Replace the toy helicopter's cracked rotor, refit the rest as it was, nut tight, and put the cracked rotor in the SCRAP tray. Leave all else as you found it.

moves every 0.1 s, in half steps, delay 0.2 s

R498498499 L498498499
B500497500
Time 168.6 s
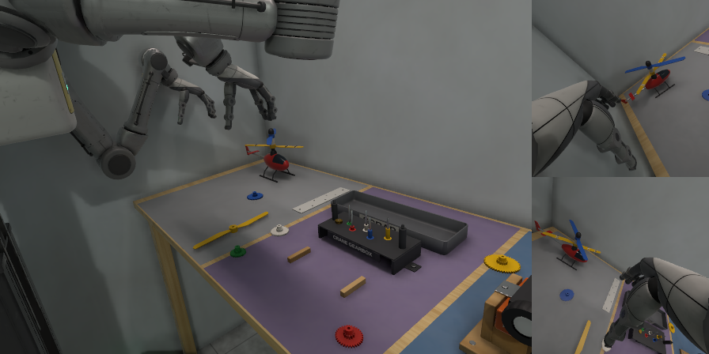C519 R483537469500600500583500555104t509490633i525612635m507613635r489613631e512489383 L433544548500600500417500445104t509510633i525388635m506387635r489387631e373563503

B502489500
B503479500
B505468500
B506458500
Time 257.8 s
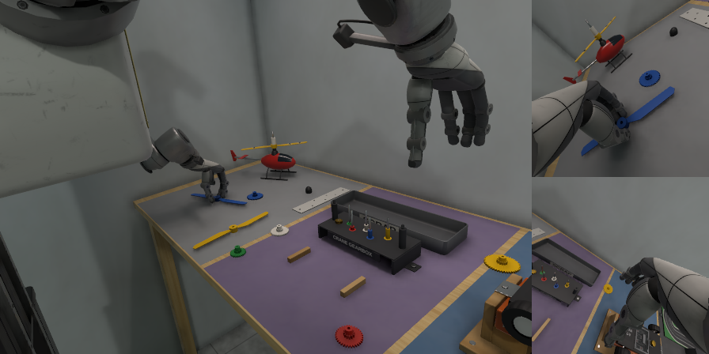C519 R556537367500600500583500555104t509490633i525612635m507613635r489613631e566478271 L448601500500600500441500419023t515469634i525430635m507430635r489453561e372489493

Lt500502500
Lt500498500i500499500m500501500r500500503
L498496499t500497500m500501500
L498478499t501492499i500502500m500503499r500500499
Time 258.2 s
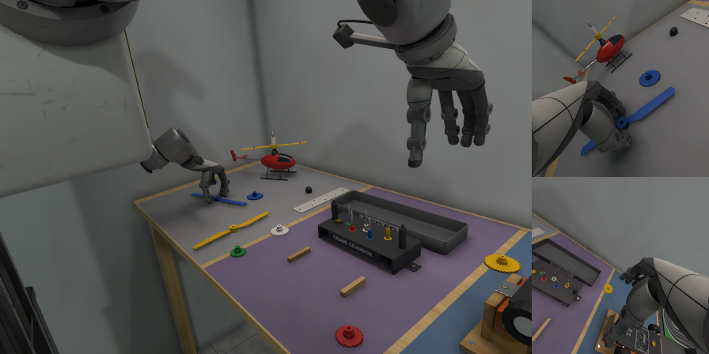C519 R556537367500600500583500555104t509490633i525612635m507613635r489613631e566478271 L448601500500600500441500419040t514478634i525421635m507422635r489457570e372489493

L503454500t501489498i500504500m500504499r500500497
L511430506500498500500t501490498i500505499m500504499
L521416515500494500500t499502501i500500501m500501501r500500502
L535410527500492500500t499507502i500498501m500498501
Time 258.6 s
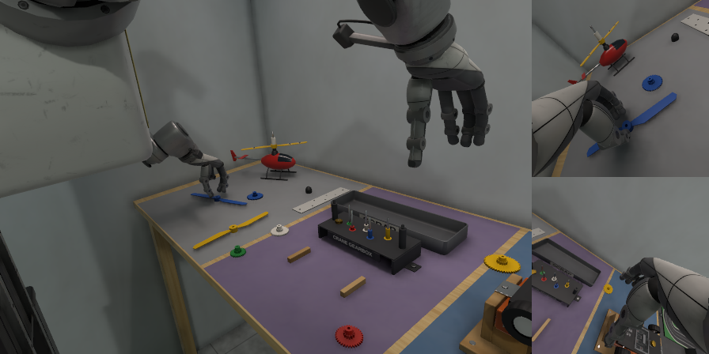C519 R556537367500600500583500555104t509490633i525612635m507613635r489613631e566478271 L448595501500600500441500419027t516468633i525424635m507426634r489457569e371485493

L546412538500490500500t499502501i500501500m500500501r500500502
Re500504500 L555420546500488500500t500502501i500503500m500500501r500500501e527464512
L562430551500486500500t500501500e535478514
L568438556500486500500e544490516
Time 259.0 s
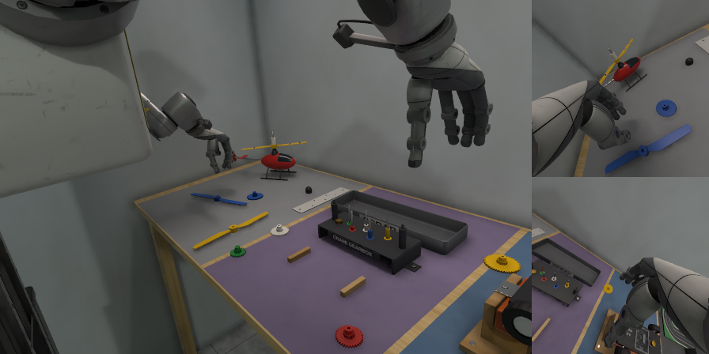C519 R556537367500600500583500555104t509490633i525612635m507613635r489613631e566478271 L457577508500600500447500415029t515471634i525425635m507426635r489457571e371474494

L569444558500486500500
L572448560503486500500m500500499
L574452561503486500500
L577456561503488500500
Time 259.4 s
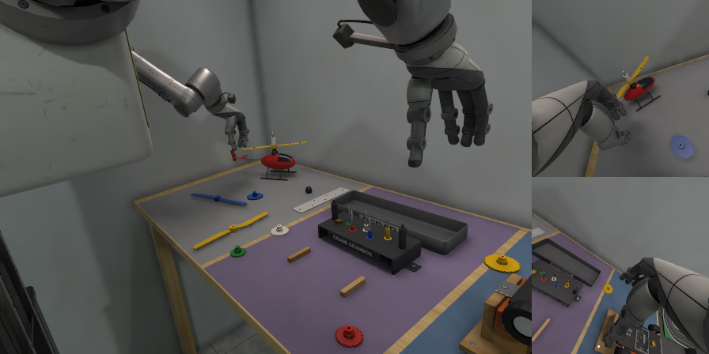C519 R556537367500600500583500555104t509490633i525612635m507613635r489613631e565478271 L471564521500600499456499410030t515473634i525427636m507426636r489457572e380470497

Re500502503 L578462562501488498500e574512517
L575474563501488498500
L571486559503490500500
L552502543503492500500
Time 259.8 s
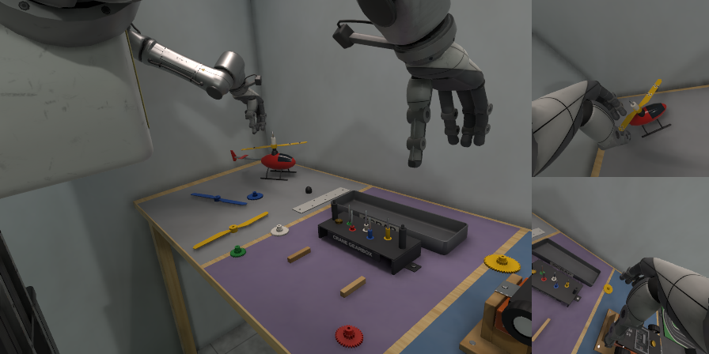C519 R556537367500600500583500555104t509490633i525612635m507613635r489613631e565478271 L488556535500600499465499406030t515472634i525427636m507426635r489457572e393472501

L531512526
L511508512503498500500
hold
hold
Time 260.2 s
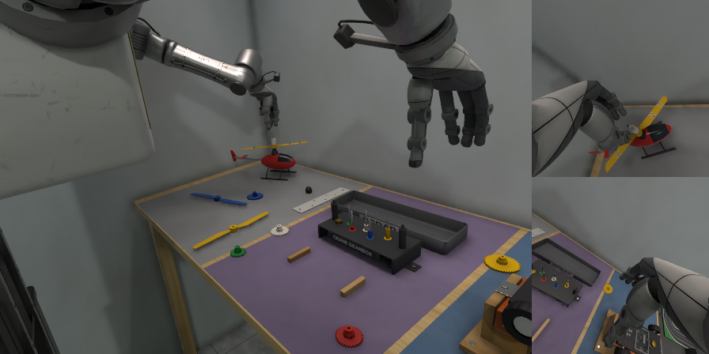C519 R556537367500600500583500555104t509490633i525612635m507613635r489613631e565478271 L498557543500600499469499405030t515472634i525427636m507426635r489457572e405477502

hold
hold
hold
L500516497t500499500i500501500
L501534496t500495499i500503499m500502499r500500498
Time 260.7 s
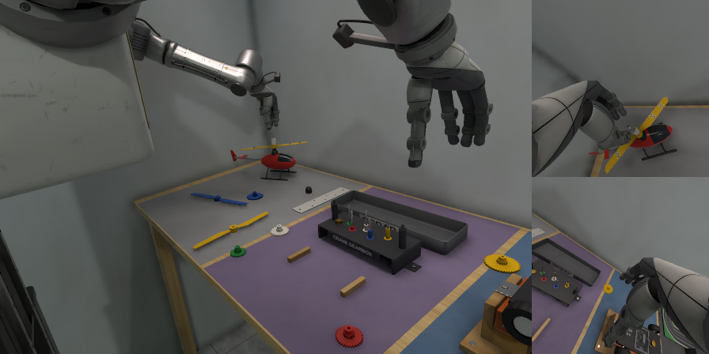C519 R556537367500600500583500555104t509490633i525612635m507613635r489613631e565478271 L498557543500600500469500405030t515472634i525427636m507426635r489457572e406477502

L501546496t500499500i500501500m500501500r501500500
L498548499t500499500i500501500
L498542499t500496499i500503500m500502500r500500498
L497532497t500499500i500502500m500502500r499500500e514516499
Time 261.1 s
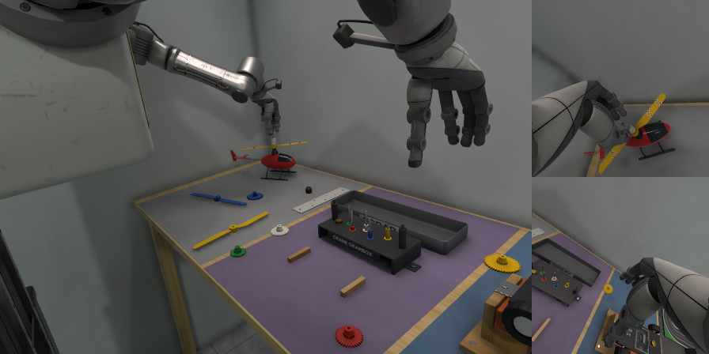C519 R556537367500600500583500555104t509490633i525612635m507613635r489613631e565478271 L499562543500600500469500405026t515470634i525428635m507427634r489457571e407481502

L498518496m501500500
L500504497t500496500i500502500m500502500r500500499
Lt500500501i501500500r500500501
Lt500498500i500502500r501500500
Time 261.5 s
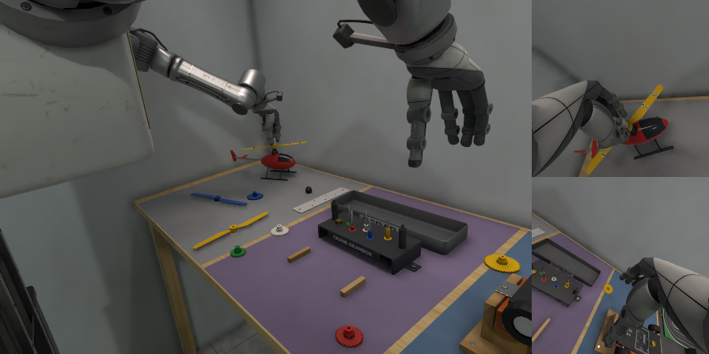C519 R556537367500600500583500555104t509490633i525612635m507613635r489613631e565478271 L499571543500600500469500405023t515469634i525430635m507429635r489457571e409485502

Lt500501500i500501500r500500501
Lt500497500i500505500m500503501
Lt501497501i500505500m500504501
Li500505500m500504500
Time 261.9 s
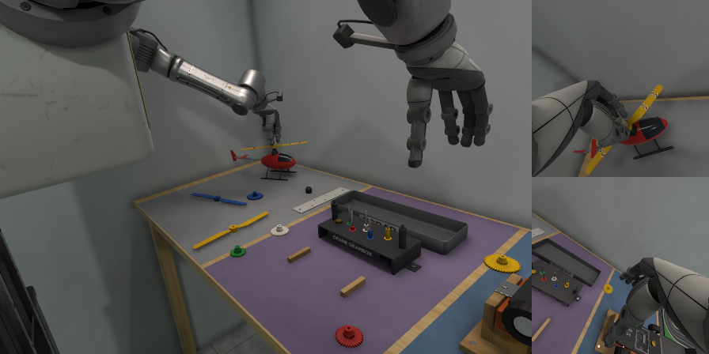C519 R556537367500600500583500555104t509490633i525612635m507613635r489613631e565478271 L499571543500600500469500405020t516467634i525432635m507431635r489457571e409485502

Lt501496500i500505500m500506500
Lt501494500i500505500m500505500
Lt501494500i500505500m500505500
Lt500497499i500502499m500502499
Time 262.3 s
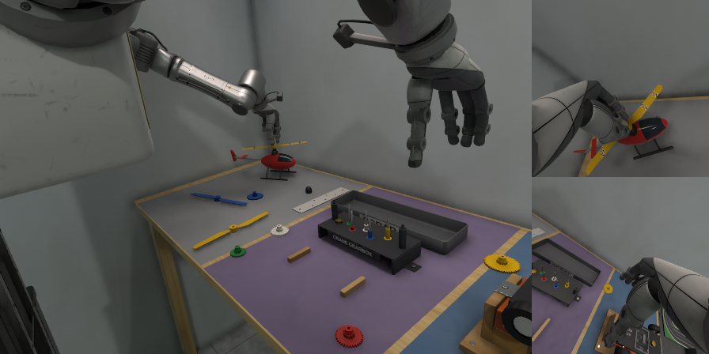C519 R556537367500600500583500555104t509490633i525612635m507613635r489613631e565478271 L499571543500600500469500405010t516463635i526439636m507436636r489457571e409485502

Lt501493497i499503498m500503498r500500499
Lt501491496m500504497r500500497
Lt501491497i499504499m500505498
Lt501492498r500500497
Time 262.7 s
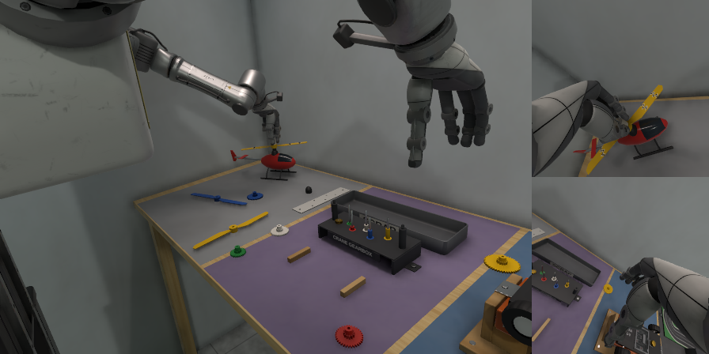C519 R556537367500600500583500555104t509490633i525612635m507613635r489613631e565478271 L499571543500600500469500405007t516462635i526440635m507438636r489457570e409485502

Lt501492498i499505499r500500497
hold
L498494499t501491498r500499497
L498476499
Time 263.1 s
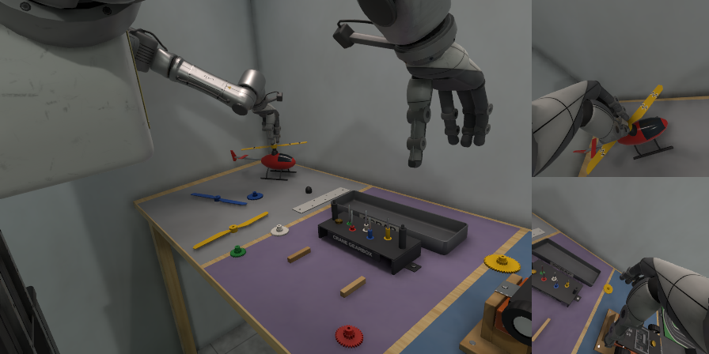C519 R556537367500600500583500555104t509490633i525612635m507613635r489613631e565478271 L499571543500600500469500405007t516462634i526440636m507438636r489457567e409485502

L500458497
L500446497t501491497r500499498
L500440497
L499438494
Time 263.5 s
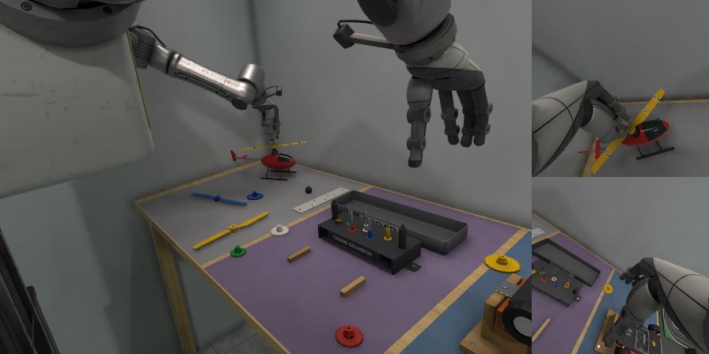C519 R556537367500600500583500555104t509490633i525612635m507613635r489613631e565478271 L499565543500600500469500405007t516462635i526441636m507438636r489456564e408483502

L499444486
L500464459499498502500
L501490430499494502500e507496501
L502516410500494500500e513512500
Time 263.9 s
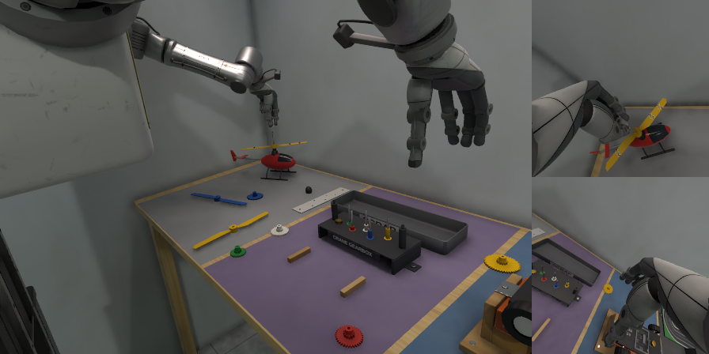C519 R556537367500600500583500555104t509490633i525612635m507613635r489613631e565478271 L499553541500600500470500405007t516462634i526440636m507438636r489455562e405477502

L503530399500494500500e518524500
L503542396500494500500e524534499
L505544397499494502500
L503546399499494502500
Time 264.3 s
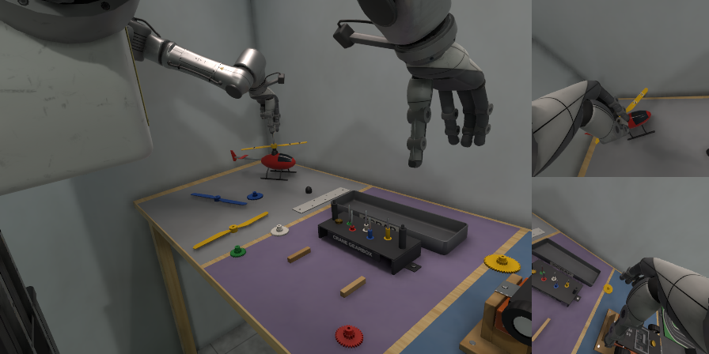C519 R556537367500600500583500555104t509490633i525612635m507613635r489613631e565478271 L499557522500600500474501403007t516462634i526440636m507438636r489455562e406478502

L503550399499492502500
L502558403500492500500
L501568415500494500500e544564485
L501582436499494502500e541564482
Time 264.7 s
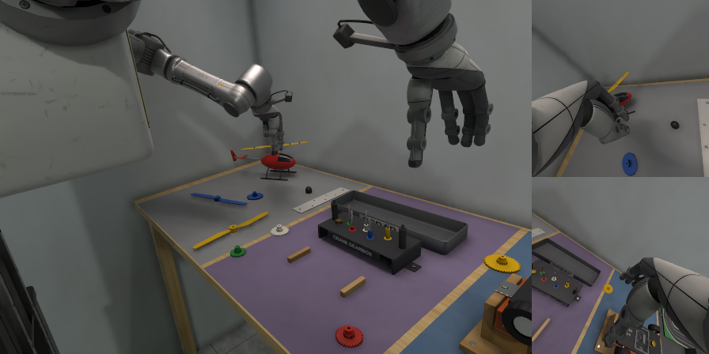C519 R556537367500600500583500555104t509490633i525612635m507613635r489613631e565478271 L500568500500600500479500402007t516462634i526440636m507438636r489455562e412488501

L502592460499494502500e534566478
L499590479500494500500e521562478
L496578492e514550480
L497560497e509534486
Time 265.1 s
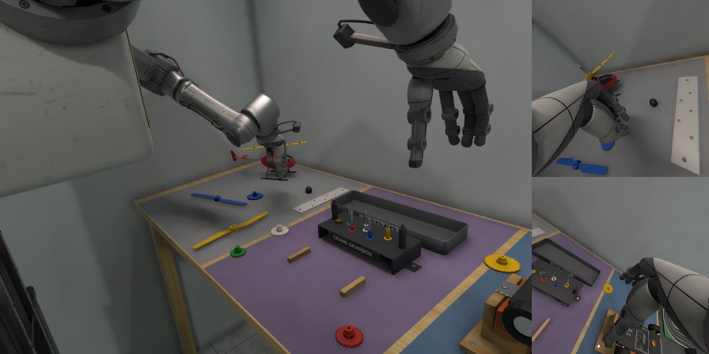C519 R556537367500600500583500555104t509490633i525612635m507613635r489613631e565478271 L501586488499600500484500401007t516462634i526440636m507438636r489455562e420502498

L497544500
L498530499
L498516499t501494499i499503499m500503499
L497506500t500498500i500501500m500501500
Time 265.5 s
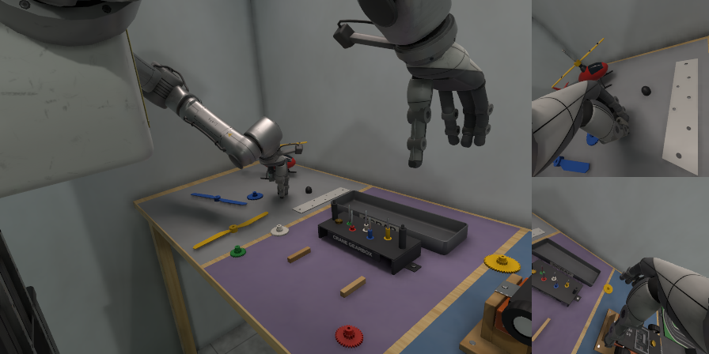C519 R556537367500600500583500555104t509490633i525612635m507613635r489613631e565478271 L501599488499600500485500401007t516462634i526440636m507438636r489455562e422510494

L498502499t500500499i500499500m500499500
Lt500500499
Lt500501500i500499500
Lt500501500i500499500m500499500
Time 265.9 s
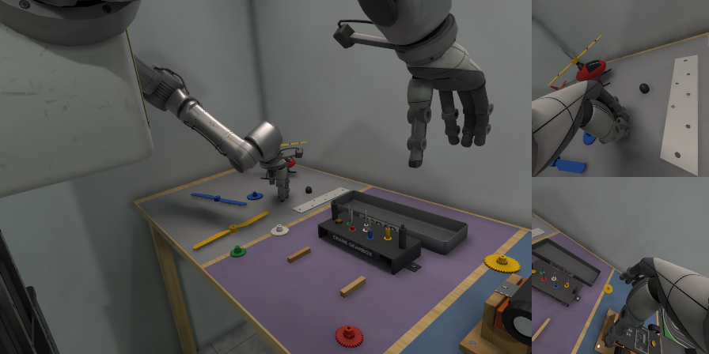C519 R556537367500600500583500555104t509490633i525612635m507613635r489613631e565478271 L501601488500600500485500401009t516463634i526439636m507437636r489455562e423512493

Lt500503500i500497500m500497500
Lt499506500i500492500m500493500r500501503
Lt499508500i500489500m500491500r500501505
Li499491500r500501506
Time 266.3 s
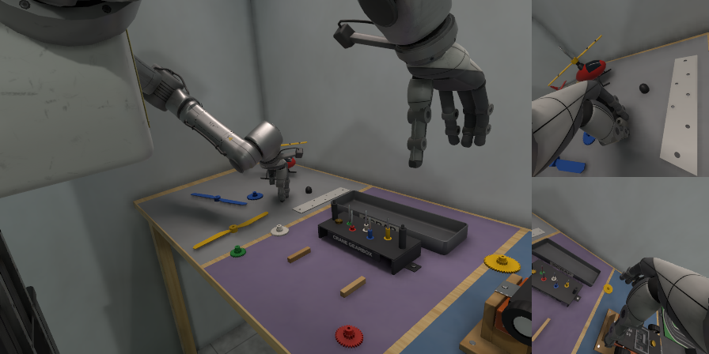C519 R556537367500600500583500555104t509490633i525612635m507613635r489613631e565478271 L501601488500600500485500401014t516466634i526437636m507434636r489455562e423512493

Lr500501505
Lr500501504
Lm500500499
L498488499t500501500i500498499m500498499r500500501
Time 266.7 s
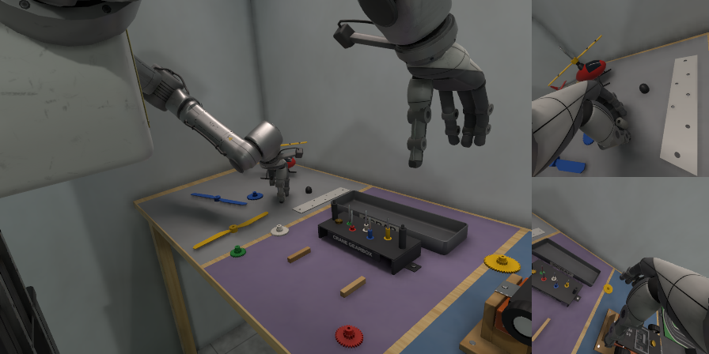C519 R556537367500600500583500555104t509490633i525612635m507613635r489613631e565478271 L501601488500600500485500401030t515472634i525427636m507427636r489457569e423512493

L498468499t500501500
L497444500
L499424502500498500500e496456517
L499412507500496500500e496446520
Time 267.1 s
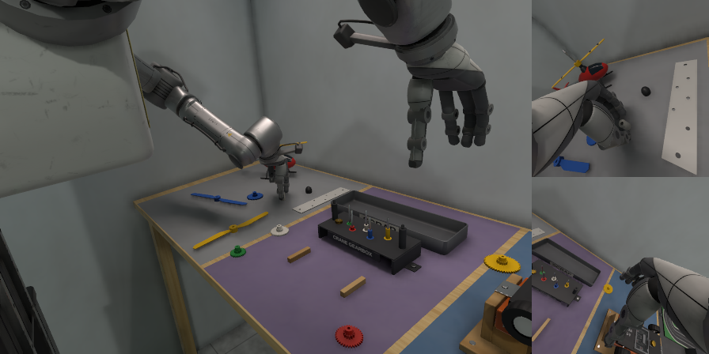C519 R556537367500600500583500555104t509490633i525612635m507613635r489613631e565478271 L501596488500600500485500401032t515473634i525425635m507425635r489457571e422511494

L499406517500494500500e493442520
L496410536499494502500
L497420560499494502500
L496432577500494500500
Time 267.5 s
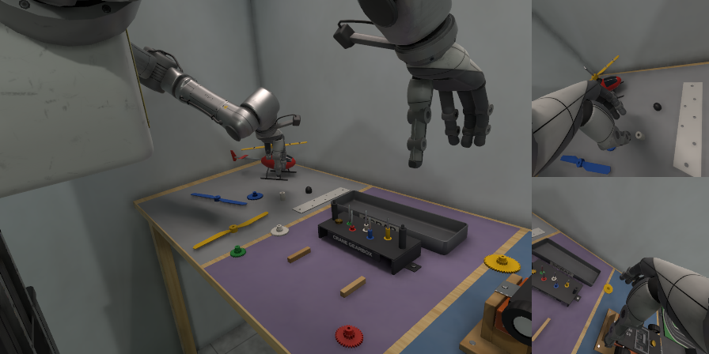C519 R556537367500600500583500555104t509490633i525612635m507613635r489613631e565478271 L501578490500600500488500401033t515473634i525425635m507425635r489457571e420500498

L494444586500492500500
L495450590500492500500e485454508
L496454593500492500500
L494458594501494498500
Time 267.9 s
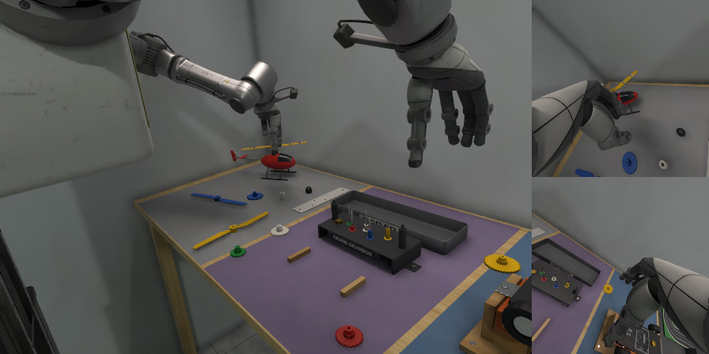C519 R556537367500600500583500555104t509490633i525612635m507613635r489613631e565478271 L500564507500600499493499400033t515473634i525425635m507425635r489457571e415489501

L493462596501494498500
L493472596503494500500
L496482593503494500500
L494498576e513498500
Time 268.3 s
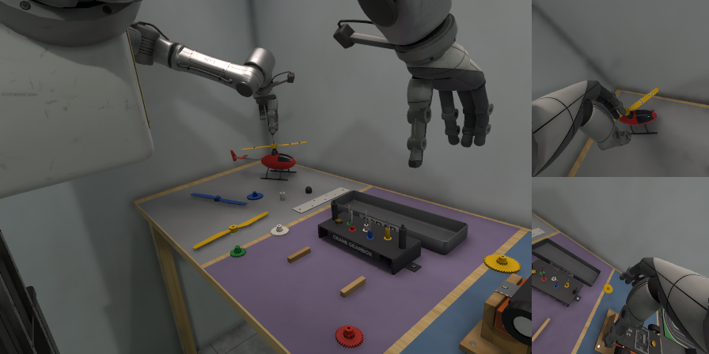C519 R556537367500600500583500555104t509490633i525612635m507613635r489613631e565478271 L499557526500600499497499400033t515473634i525425635m507425635r489457571e411481502

L496508549501498498500
L498510524
L498506506
hold
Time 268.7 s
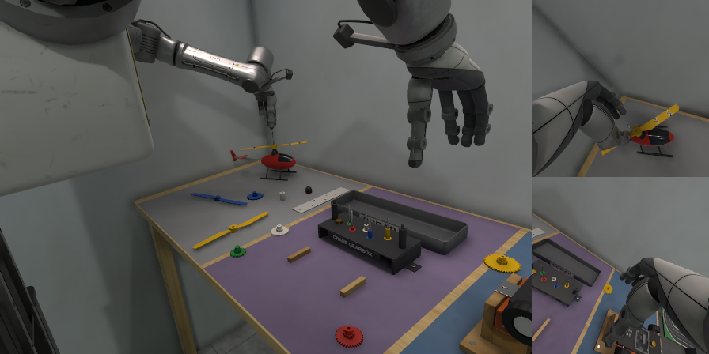C519 R556537367500600500583500555104t509490633i525612635m507613635r489613631e565478271 L499556543500600499500499400033t515473634i525425635m507425635r489457571e412480502

hold
L498498499
L498506499t500499500i500502500m500502500
L500522497t500495499i500501500
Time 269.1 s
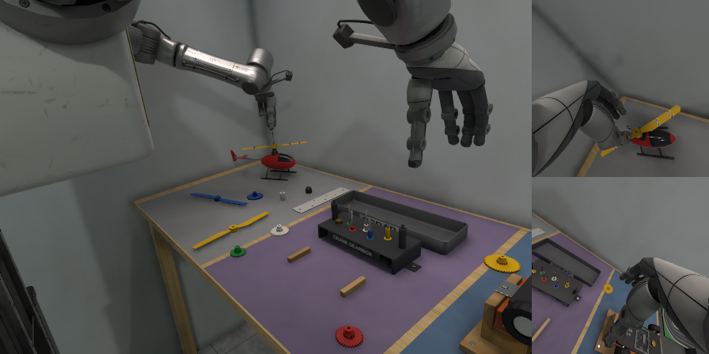C519 R556537367500600500583500555104t509490633i525612635m507613635r489613631e565478271 L498557543500600500500500400033t515473634i525425635m507425635r489457571e412481502

L498536496t500499500i500500501m500501500
L498542496502500501500i500500501
L500544497i500501500
L498544499500500500500
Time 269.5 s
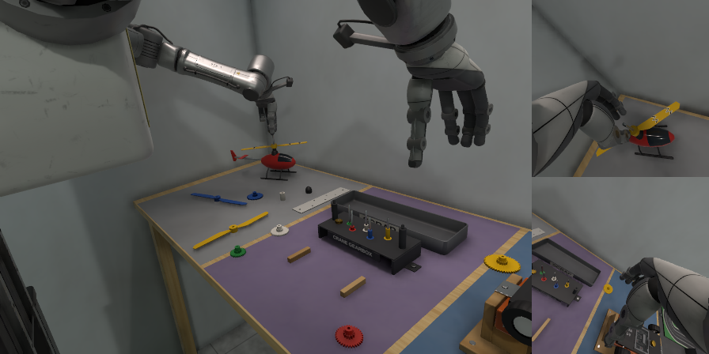C519 R556537367500600500583500555104t509490633i525612635m507613635r489613631e565478271 L498563543500600500500500400029t515471634i525425636m507426635r489457571e413484502

L498540499t500498500i500503499m500503500
L497534497t500496500m500501500
L497522497t500499500i500501500e514508499
Lt500499500i500499500m500501500e513502500
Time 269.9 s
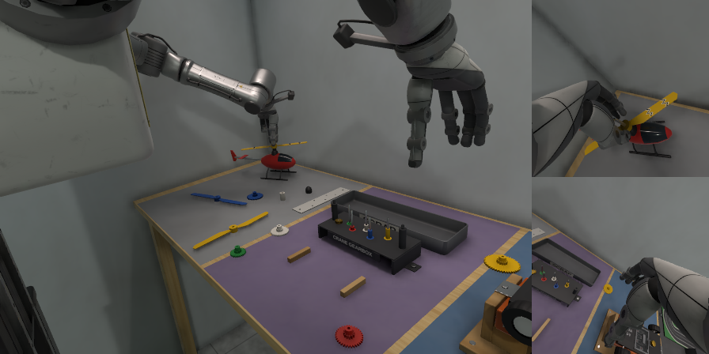C519 R556537367500600500583500555104t509490633i525612635m507613635r489613631e565478271 L498572543500600500500500400027t515471634i525428635m507427635r489457571e415489501

Lt500495499i500501500m500503500r500500499
Lt500499500i500499500m500499500r500500501
Lt500496499i500502500m500501500r500499500
Lt500493498i500504499m500503499r500499497
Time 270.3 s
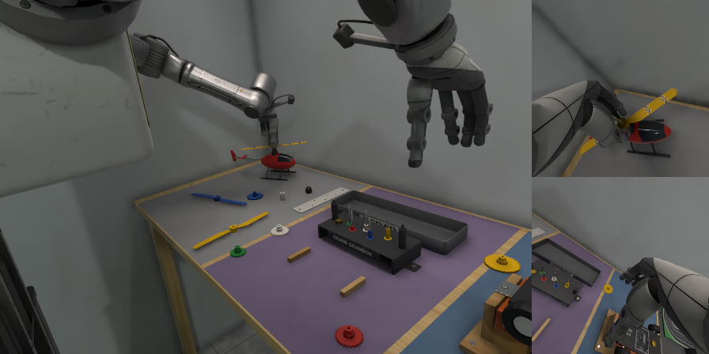C519 R556537367500600500583500555104t509490633i525612635m507613635r489613631e565478271 L498574543500600500500500400022t516467634i525428635m507429635r489457571e416490501

Lt501490497i500505499m500505498r500500497
Lt500492498r500500497
Lt500494498i499503499m500503499r500500497
Lt500494499r500500497
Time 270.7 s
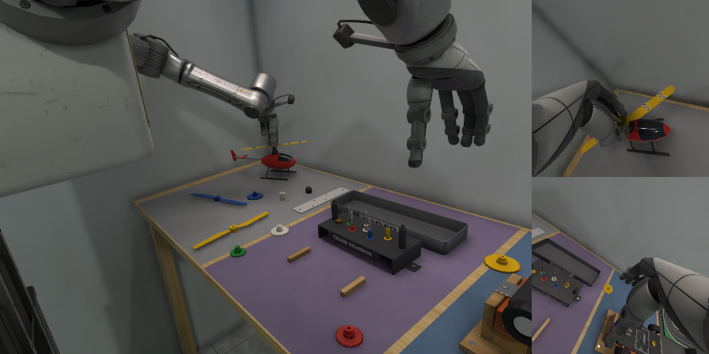C519 R556537367500600500583500555104t509490633i525612635m507613635r489613631e565478271 L498574543500600500500500400016t516463633i525431634m507431634r489456568e416490501

Lt500494499r500500497
Lt500494499i500504500r500499497
Lt500493498r500499497
Lt500493498i500505499m499503499r500499497
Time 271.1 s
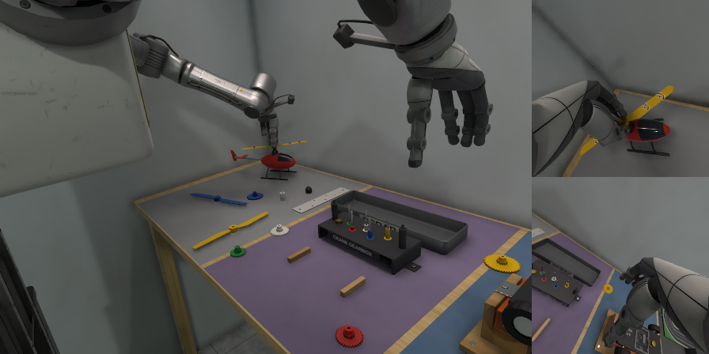C519 R556537367500600500583500555104t509490633i525612635m507613635r489613631e565478271 L498574543500600500500500400015t516463633i525431634m507432634r489456564e416490501

Lt500492498m499504500r500499498
L500488497t500492498
L500468497t500492498i499505499r500499499
L498448499t500492498r500499499
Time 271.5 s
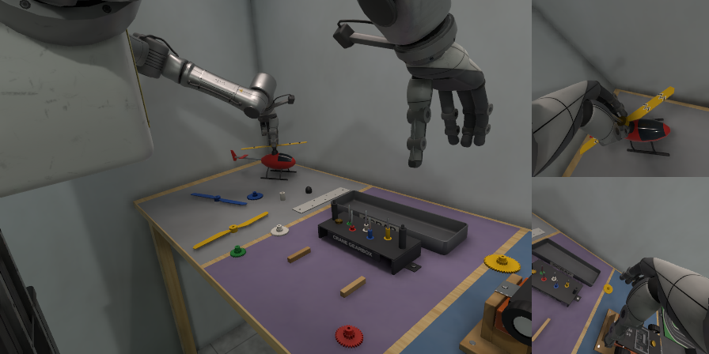C519 R556537367500600500583500555104t509490633i525612635m507613635r489613631e565478271 L498574543500600500500500400015t516463633i526432635m506432635r489455561e416490501

L498440499t500491498i499506499m500504499
L498438499t500491497m500504498
L500438497t500490497m500504498
L505442491500502500500t500490497i499506498
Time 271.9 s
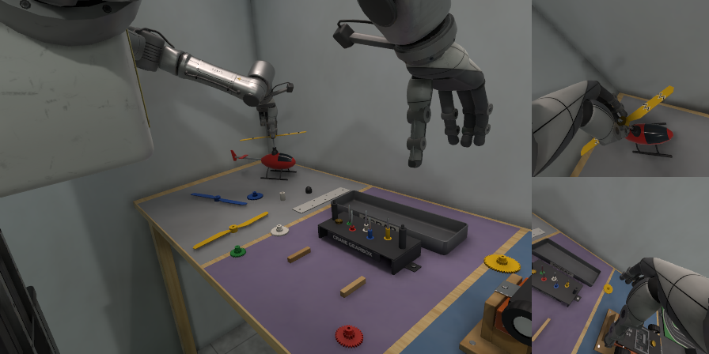C519 R556537367500600500583500555104t509490633i525612635m507613635r489613631e565478271 L498564543500600500500500400015t516463634i525432635m506433635r489453560e414486502

L513450475500506500500t500490497
L527466452500512500500t500490497e517486501
L543488426500518500500t500490497e531500500
L554504410500522500500t500490497e538514498
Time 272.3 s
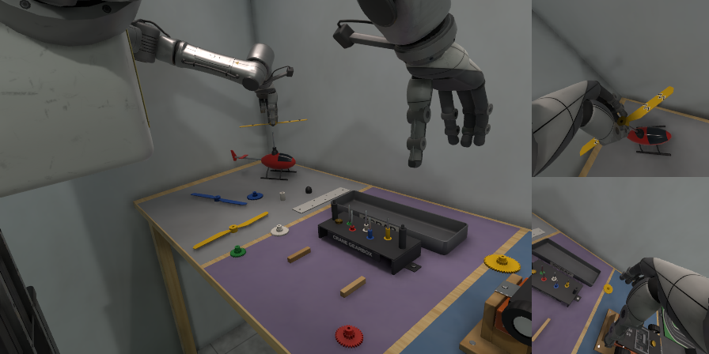C519 R556537367500600500583500555104t509490633i525612635m507613635r489613631e565478271 L500554541500600500498500400014t516463634i525432635m506433635r489453560e412480502

L558512405499522502500t500490497e545520496
L559512404499522502500t500490497e549520494
L559514404500522500500t500490497e553522492
L556518404498522499500t500490497
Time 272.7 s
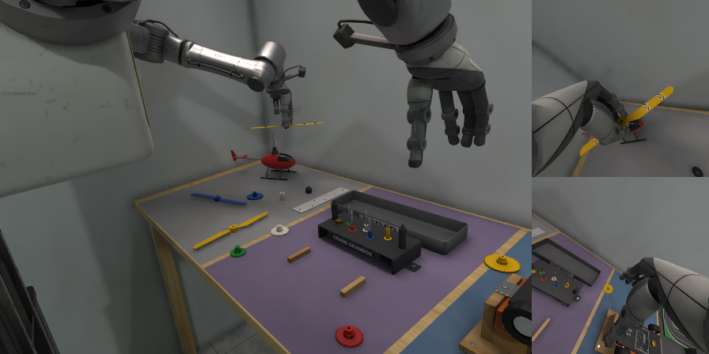C519 R556537367500600500583500555104t509490633i525612635m507613635r489613631e565478271 L512554521500600500482500402014t516463634i525432635m506433635r489453560e418481502

L555518405498524499500t500490497
L555520405500526500500t499490497
L555522408500526500500t499490497e561528480
L557524407498526499500t499490497e563526477
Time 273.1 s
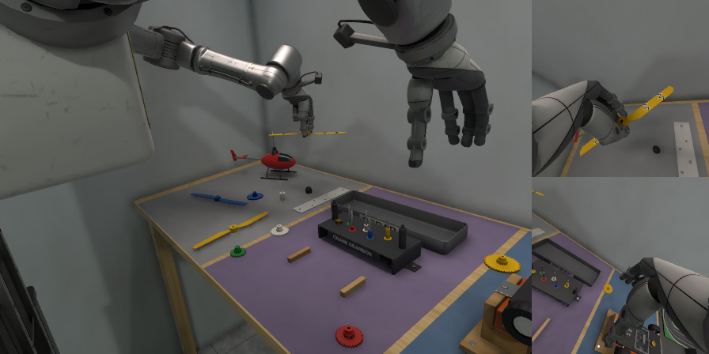C519 R556537367500600500583500555104t509490633i525612635m507613635r489613631e565478271 L525558500500600500465500406014t516463634i525432635m506433635r489453560e429487500

L557524407498524499500t499490497e563528474
L554526407500524500500t499490497e567530470
L554526407500524500500t499490497m501504499e567526467
L554526407498524499500t499490497
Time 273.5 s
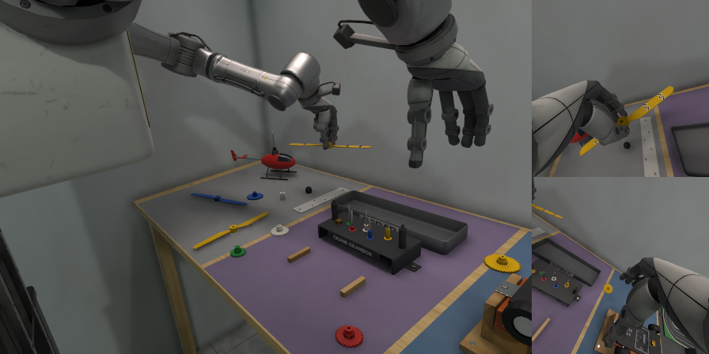C519 R556537367500600500583500555104t509490633i525612635m507613635r489613631e565478271 L536563483500600500450500414014t516463634i525432635m506433635r489453560e442493495

L555524408498524499500t499490497m500504499
L555524408498524499500t499490497e563528456
L555524408500524497500t499490497e565520453
L553526409501524498500t499490497
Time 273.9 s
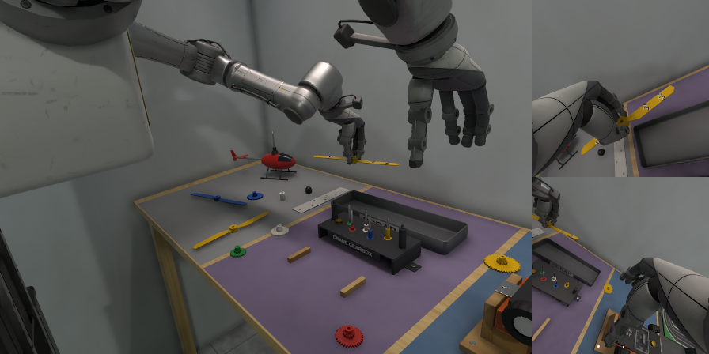C519 R556537367500600500583500555104t509490633i525612635m507613635r489613631e565478271 L549569463499600500435500424014t516463634i525432635m507433635r489453560e456499488

L551526410500522500500t499490497
L543534426498518499500t499490497
L528546453498512499500t499490497e528530461
L511552478500506497500t499490497e513528472
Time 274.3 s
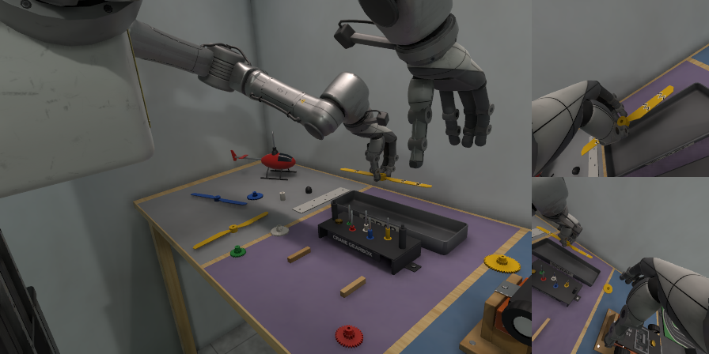C519 R556537367500600500583500555104t509490633i525612635m507613635r489613631e565478271 L561575443499600501423500437014t516463634i525432635m507433635r489453560e469504477

L499548494500502497500t499490497
L496534502t499490497
Lt499490497
L497502500t499490497
